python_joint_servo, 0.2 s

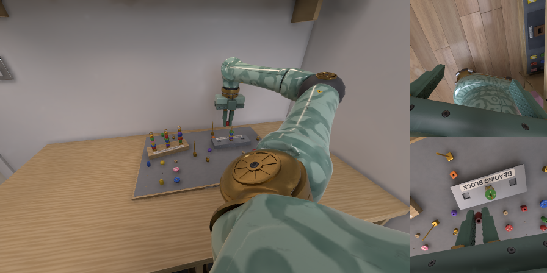R joints 78 121 -67 88 139 -111 72, 219 -692 980, 1 0 -100, -91 -41 -1, 12. L joints 9 -1 -16 98 37 -117 55, 384 147 582, 0 0 -100, 0 -100 0, 110. Torso joints 230. Base. Head -74 32. Camera 139 -86 1286, 24 -82 -53, -96 -28 0
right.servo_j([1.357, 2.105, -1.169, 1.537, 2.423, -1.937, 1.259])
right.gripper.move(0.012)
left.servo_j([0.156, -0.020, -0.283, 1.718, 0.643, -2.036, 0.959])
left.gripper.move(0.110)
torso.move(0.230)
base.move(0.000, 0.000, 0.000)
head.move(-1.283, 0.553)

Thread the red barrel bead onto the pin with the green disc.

right.servo_j([1.371, 2.102, -1.191, 1.444, 2.413, -1.951, 1.172])
right.gripper.move(0.000)
head.move(-1.281, 0.554)
